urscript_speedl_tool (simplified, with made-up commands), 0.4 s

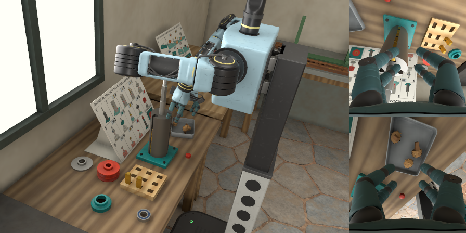R 149 823 1365, 0 100 0, 97 0 24, 44, tips 19 -30 131, 19 30 131, -19 30 131, -19 -30 131. L 71 692 1110, -21 98 4, -19 0 -98, 29, tips 19 22 131, 19 -23 131, -19 -22 131, -19 22 131. Base. Camera 954, 6 53 85, 99 -11 0

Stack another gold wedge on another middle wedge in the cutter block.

right: speedl(in_tool([-0.001, 0.000, 0.000, 0.00, 0.00, 0.00]), a=5)
right: rq_move(154)
right: set_thumb([0.000, 0.000, 0.000])
right: set_index([0.000, 0.000, 0.000])
right: set_middle([0.000, 0.000, 0.000])
right: set_ring([0.000, 0.000, 0.000])
left: speedl(in_tool([-0.055, 0.166, 0.149, -0.26, 0.00, -1.25]), a=5)
left: rq_move(189)
left: set_thumb([0.000, 0.000, 0.000])
left: set_index([0.000, 0.000, 0.000])
left: set_middle([0.000, 0.000, 0.000])
left: set_ring([0.000, 0.000, 0.000])
set_base([0.000, 0.000, 0.000])
